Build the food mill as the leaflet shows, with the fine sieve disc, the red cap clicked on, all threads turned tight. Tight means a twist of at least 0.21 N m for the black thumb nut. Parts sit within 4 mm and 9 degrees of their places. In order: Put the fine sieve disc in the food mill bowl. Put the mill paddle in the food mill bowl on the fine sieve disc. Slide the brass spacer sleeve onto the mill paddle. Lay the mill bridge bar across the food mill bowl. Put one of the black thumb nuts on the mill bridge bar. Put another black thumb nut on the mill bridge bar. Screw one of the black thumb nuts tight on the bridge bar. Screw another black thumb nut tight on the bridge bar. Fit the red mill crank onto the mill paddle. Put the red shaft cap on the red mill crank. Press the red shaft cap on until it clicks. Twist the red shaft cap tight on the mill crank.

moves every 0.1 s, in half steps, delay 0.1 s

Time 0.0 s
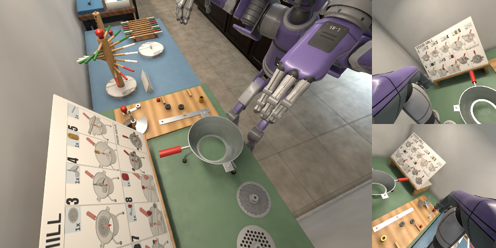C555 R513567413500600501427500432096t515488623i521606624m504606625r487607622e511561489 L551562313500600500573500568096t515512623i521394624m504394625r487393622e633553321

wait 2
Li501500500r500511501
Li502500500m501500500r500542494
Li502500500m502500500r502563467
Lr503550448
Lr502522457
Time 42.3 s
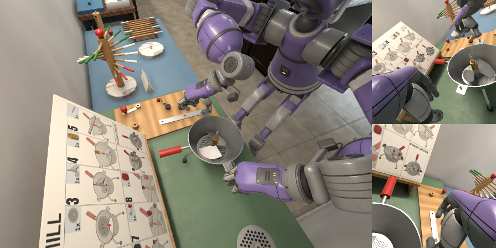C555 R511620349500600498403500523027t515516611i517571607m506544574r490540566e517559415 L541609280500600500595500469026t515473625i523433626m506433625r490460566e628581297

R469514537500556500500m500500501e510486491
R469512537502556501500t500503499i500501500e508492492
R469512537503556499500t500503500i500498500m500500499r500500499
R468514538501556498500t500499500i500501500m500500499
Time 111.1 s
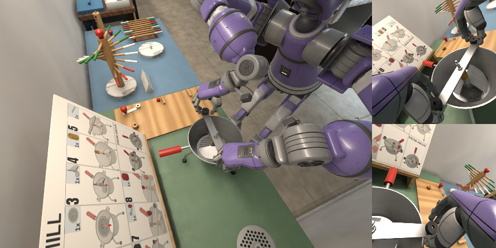C555 R523621350499600500401499513031t516523624i524569625m507570626r490541560e521553414 L538621299501600499599499486030t515477624i524431625m506432625r490457556e635580296

R499498502501408498500 L499500502502406501500r500501506
R500498500500400500500r500500502 L498500499500400500500m500499500r500500504
R500502500500398500500 L498500499500396500500e440502507
R497502501500396500500i499500500r500500501 L498498499500394500500
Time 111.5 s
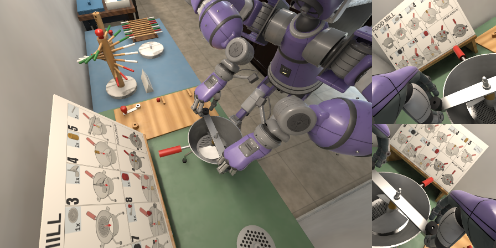C555 R523621350500600501417500444031t515524624i524569625m507570625r490540565e513554432 L538621299500600500583499555031t515477624i524430625m506431625r490460565e633575297

R497500501498400499500e480530570 L498500499500398500500r500500501e418484523
R497498501499408497500 L500500500498406499500
R498500499499414497500e494518519 L500500500499412497500e423486532
R498502499498438499500e491530511 L500502500501436498500
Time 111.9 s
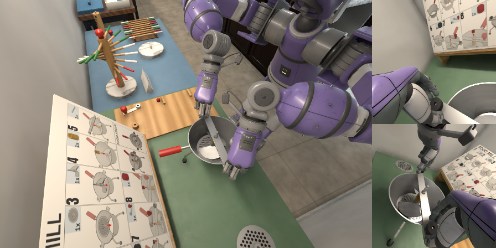C555 R523621351499600501479501402031t515524624i523569625m507570625r490540566e509561446 L538621299499600500522500597032t515477624i524430625m506430625r490459566e617573301

R496498498498472499500 L500500500501468498500
R500500500500492500500
hold
hold
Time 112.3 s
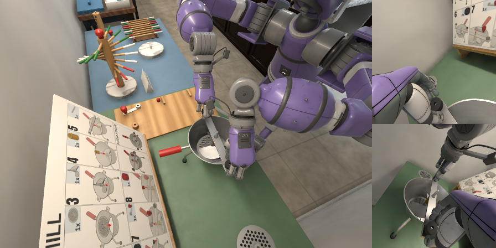C555 R522621350500600500507500400031t515524624i523569625m507570625r490540566e507565448 L538621299500600500492500600032t515477624i524430625m506430625r490459566e609573305

Rt500505500i500495500m500495500 Lt500495500i500505500m500505500
hold
Rt500505500i500495500m500495500 Lt500495500i500505500m500505500
R500500500500502500500t499500500i500495500m500495500 L500500500500502500500t500495500i500505500m500505500
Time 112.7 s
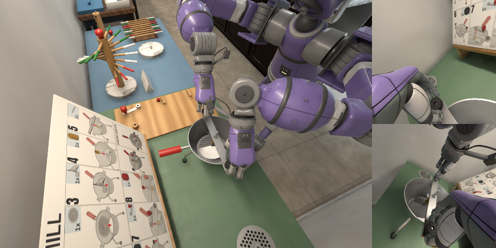C555 R522621350500600500507500400024t515527624i523566625m507567625r490540566e507565448 L538621299500600500493500600024t515473624i524434625m506434625r490459566e609573305

Rt500499500i500495500m500495500 Lt500501500i500501500m500505500
R500502500501506498500t500503499i500499499m499499499 L500500500500506500500t500497499i500502499m500501499
R499502502501534498500t501509498i500498499m499498498r500500499 L499502502500534500500t501492498i499504499m500502499r500500498
R499502502502564501500t501514497i499497499m499496498r500500497e504486491 L499502502500564500500t501488497i499505499m500503498r500500497
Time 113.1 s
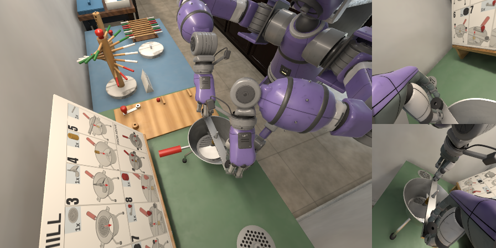C555 R522621350500600500505500400022t515526625i524563626m507564626r490540566e507564447 L538621298500600500495500600022t515473625i524435626m506437626r490459566e610573305

R502500501502584501500i499495499m500494498e500504476 L502500501502584501500m500504498r500500497
R501500498500596500500i499493498r500500497 L500500500502596501500t501491498i499506498r500500497
R499500497498604499500m500492497r500500497 L500500500500602500500t500491498i499507498m500505498r500500497e582516477
R500500500500608500500 L500500500500608500500t501490497r500500497
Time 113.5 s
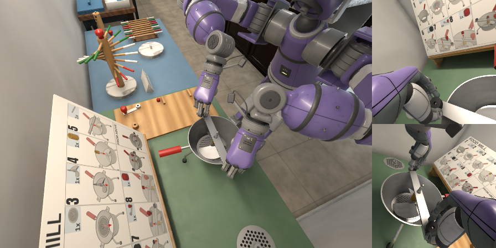C555 R522621351500600501449501414020t515529624i524563626m506565625r490540563e508563442 L538621299501600500552499586020t515471624i524435626m506436625r490459562e624574299

R500500500500604500500t502511497m500494498r500500497 L500500500502604501500r500500497e555516489
R500500500500602500500 L500500500501600503500r500499497
R500500500502596501500i499495499r500501497e540484415 L499500502499594502500
R500500500502596501500 L499500502500594500500
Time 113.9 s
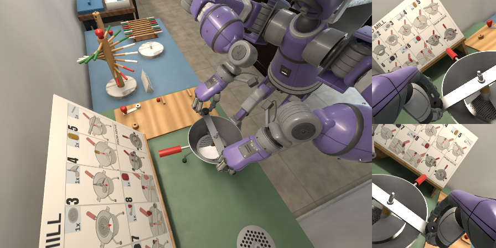C555 R522621350500600499403500476020t514529624i524562625m506564625r490540559e514558424 L538621299500600500597499524020t515471624i524435626m506436625r490459558e636578296

R500500500500594500500 L499500502500596500500r500499498
R500502500501598498500t503512497i499495498r500501498e541498435 L500500500500598500500
R499500502501602498500e547490438 L499500502500598500500
R500500500500570500500 L501500503501568503500
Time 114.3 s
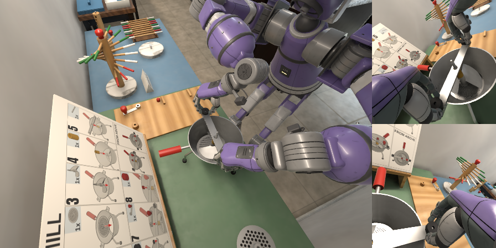C555 R522621350500600500411500546020t515529624i524562625m507564625r490542557e522557408 L538621298501600500589499455020t515471624i524436626m506437625r490458556e629583297

R500500500500526500500 L501498503499526502500
L501498503498506499500
hold
hold
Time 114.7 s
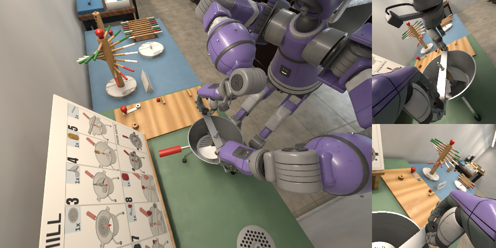C555 R522621350500600500431500572020t515529624i524563625m507564625r490542556e526557403 L538621299499600500571501430020t515472624i524436625m506437625r490457556e622584299

Rt502510498r500501500 Lt500490498i499505499m500503499r500499500
Rt501504499i499498499m500498499 Lt500496499i500502499m500501499
Rt500499500i500501500m500501500r500499500 Lt500501500i500499500m500499500r500501500
R500500500500492500500t500499500i500501500r500499500 L499500502500492500500m500499500r500501500
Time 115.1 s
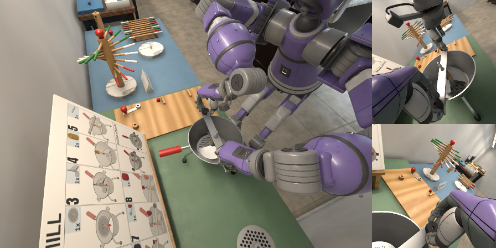C555 R522621350500600500430500572021t515528624i524563625m507565625r490543556e526557403 L538621299500600500571501430021t515472624i524436625m506437625r490457556e622584299

R500500500500454500500t500498500i500502500m500502500e494482519 L500500500498456499500t500501500i500498500m500498500
R500500500499416502500t500498500i500502500m500502500 L503500499498420499500t501501500i500497500m500497500
R501498503499404502500t500496500i500504500m500504500 L502498501500406500500t501503500i500496500m500496500e568474490
R501498503500404500500 L499498502502404501500t501502500
